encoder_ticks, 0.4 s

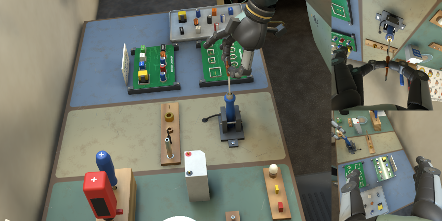R joints 20 99 5 104 -70 47 139, 476 -393 1139, 36 65 -67, 93 -33 17, 126, tips 0 -75 145, 23 74 147, 0 74 147, -23 74 147. L joints 141 -1 -94 135 -71 16 149, 339 -24 1021, 44 4 -90, -19 98 -5, 3, tips 0 13 129, 23 -89 139, 0 -8 130, -23 -89 139. Torso joints 659. Camera 454 727 1692, 4 -70 -72, -99 8 -13
2277,3179,2104,3231,1254,2580,3625,126,0,-75,145,23,74,147,0,74,147,-23,74,147,3649,2036,984,3587,1240,2230,3741,3,0,13,129,23,-89,139,0,-8,130,-23,-89,139,659

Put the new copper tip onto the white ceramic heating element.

2274,3180,2105,3230,1256,2581,3626,126,0,-75,145,23,74,147,0,74,147,-23,74,147,3602,2038,1015,3584,1183,2221,3734,0,0,10,127,23,-86,140,0,-3,127,-23,-87,140,658
